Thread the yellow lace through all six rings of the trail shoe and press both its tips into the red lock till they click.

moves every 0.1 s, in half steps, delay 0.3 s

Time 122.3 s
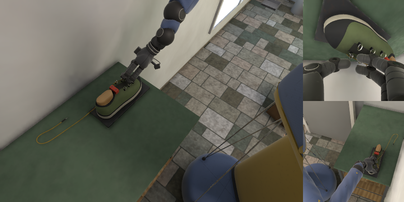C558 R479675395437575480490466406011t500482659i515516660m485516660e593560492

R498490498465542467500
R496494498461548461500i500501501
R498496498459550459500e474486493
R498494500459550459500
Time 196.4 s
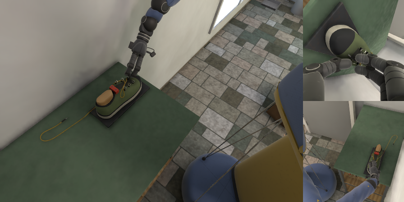C558 R482678397466562430521432430006t500485659i515513660m485513660e594556493

R500500496
hold
Rt500504501i500496501m500496501
Rm500495500
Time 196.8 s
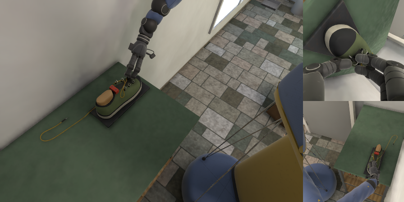C558 R482679396465561429522432430006t500485658i515513660m485513660e593557493

Rt500504500i500495500m500495500
Rt500504500i500495500m500496500
Rt500502498i500497498m500498498
Rt500504497i500495497m500497498
Rt500507496i500494496m500494497
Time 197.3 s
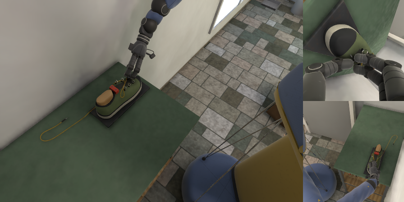C558 R482679396465561429522432430000t500489659i515510661m485510660e593557493

Rt500504498i500497499m500496499
Rt500501500i500499500m500498500
Rt500501499
hold
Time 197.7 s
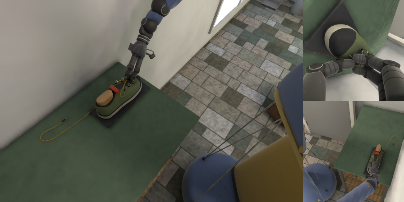C558 R482679396465561429522432430000t500491658i515507659m485508659e593557493

Rt500502499i500498499
hold
hold
hold
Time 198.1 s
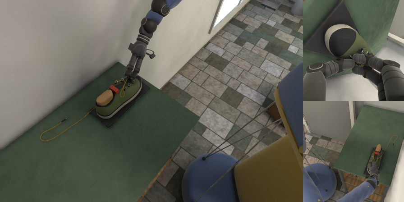C558 R482679396465561429522432430000t500491658i515507660m485507659e593557493

R502498496502498500500
R502498498508490500500
R500498500514480498500
R498498502516474497500
R498498502518476497500
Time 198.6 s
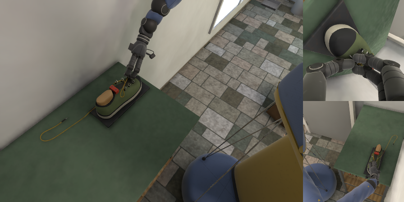C558 R482679396465562429523432430000t500491658i515507659m485507659e593557492

R500498504520484497500
R502496502520492499500
R504498502520500499500
R504498502520502501500
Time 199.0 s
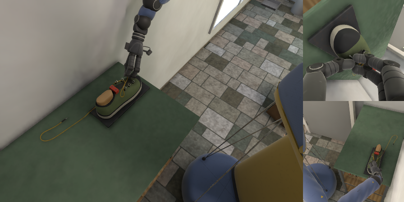C558 R482679397478570432533440428000t500491658i515507660m485507659e586554490

Re488486496
R502498498506500500500
hold
hold
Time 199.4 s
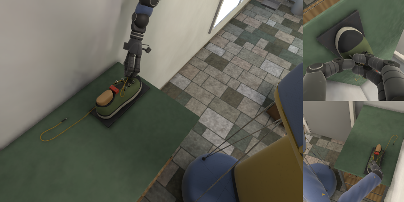C558 R482679399480579442535450420000t500491658i515507660m485507659e583551489

R502496500508500498500e496508498
R502496500516498497500e486512496
R502496502520498495500
R502494502520498495500
